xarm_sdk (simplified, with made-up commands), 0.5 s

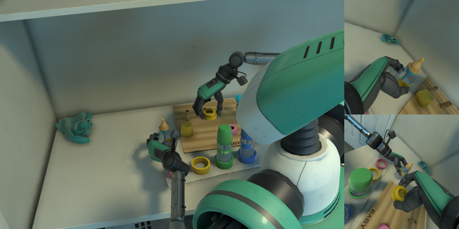R 473 -291 161, 0 -1 -100, 60 80 -1, 46, tips 16 15 124, 24 74 125, 6 76 125, -10 43 56, -22 41 51. L 589 -162 69, 40 -86 -33, -91 -42 0, 45, tips 16 -15 124, 25 -74 125, 7 -76 125, -10 -43 56, -22 -42 51. Base. Camera -126 545 883, 56 -60 -57, -76 -65 -6
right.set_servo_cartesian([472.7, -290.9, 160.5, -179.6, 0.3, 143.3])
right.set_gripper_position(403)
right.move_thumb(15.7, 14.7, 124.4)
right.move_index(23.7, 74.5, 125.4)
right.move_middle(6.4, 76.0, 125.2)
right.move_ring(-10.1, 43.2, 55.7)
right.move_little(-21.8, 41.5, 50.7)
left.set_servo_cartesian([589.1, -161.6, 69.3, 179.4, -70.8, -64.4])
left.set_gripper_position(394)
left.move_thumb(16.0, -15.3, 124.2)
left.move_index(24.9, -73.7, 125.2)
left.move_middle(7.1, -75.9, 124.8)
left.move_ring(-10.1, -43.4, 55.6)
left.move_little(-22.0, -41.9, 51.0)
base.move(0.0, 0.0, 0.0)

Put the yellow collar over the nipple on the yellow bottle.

right.set_servo_cartesian([532.4, -224.0, 197.7, -179.8, 0.5, 164.0])
right.set_gripper_position(272)
right.move_thumb(16.4, 33.2, 121.5)
right.move_index(22.7, 65.6, 123.8)
right.move_middle(6.2, 66.6, 123.3)
right.move_ring(-10.4, 42.7, 55.7)
right.move_little(-21.2, 41.0, 51.6)
left.set_servo_cartesian([589.7, -160.5, 61.8, 178.5, -70.2, -63.4])
left.set_gripper_position(266)
left.move_thumb(16.9, -59.3, 109.2)
left.move_index(21.9, -49.8, 118.2)
left.move_middle(5.1, -53.1, 116.9)
left.move_ring(-10.2, -43.7, 55.3)
left.move_little(-21.5, -42.0, 51.2)
